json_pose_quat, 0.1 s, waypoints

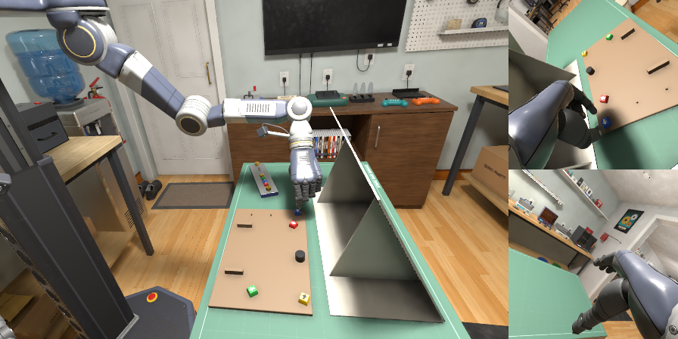R 484 -236 250, 64 -5 -77, 76 -5 64, 96, tips 15 -12 123, 21 106 124, 4 106 125, -13 107 122, -28 104 102. L 579 302 55, 0 0 -100, -42 91 1, 11, tips 15 -28 124, 15 -65 125, 6 -44 75, -10 -40 66, -21 -39 59. Base. Camera 734 -234 471, -40 77 -49, 90 43 -7
{"right": {"position": [0.484, -0.236, 0.250], "rotation": [0.250, 0.688, 0.640, 0.233], "gripper": 0.096, "thumb": [0.015, -0.012, 0.123], "index": [0.021, 0.106, 0.124], "middle": [0.004, 0.106, 0.125], "ring": [-0.013, 0.107, 0.122], "little": [-0.028, 0.104, 0.102]}, "left": {"position": [0.579, 0.302, 0.055], "rotation": [0.002, 0.217, -0.976, -0.002], "gripper": 0.011, "thumb": [0.015, -0.028, 0.124], "index": [0.015, -0.065, 0.125], "middle": [0.006, -0.044, 0.075], "ring": [-0.010, -0.040, 0.066], "little": [-0.021, -0.039, 0.059]}, "base": [0.000, 0.000, 0.000]}

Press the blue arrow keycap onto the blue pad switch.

{"right": {"position": [0.485, -0.237, 0.249]}, "left": {"position": [0.579, 0.302, 0.035], "rotation": [0.000, 0.224, -0.975, -0.001], "gripper": 0.012, "index": [0.015, -0.066, 0.125], "middle": [0.006, -0.044, 0.073], "ring": [-0.010, -0.040, 0.065], "little": [-0.021, -0.039, 0.060]}, "base": [0.000, 0.000, -0.001]}
